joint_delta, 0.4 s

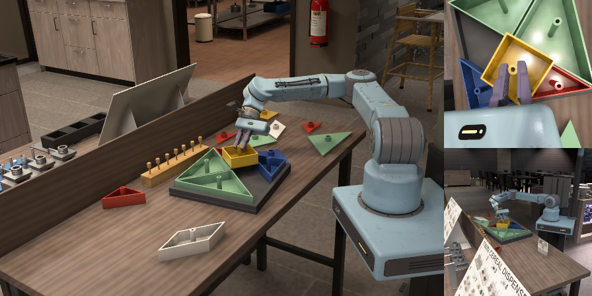R joints 104 88 90 105 153 -73 -41, 413 -326 900, 46 58 -67, 78 -62 0, 13. Torso joints 505. Base. Camera 615 1082 1530, -10 -91 -41, -99 13 -4

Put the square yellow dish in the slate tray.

R499510492498493503495487 B500500500
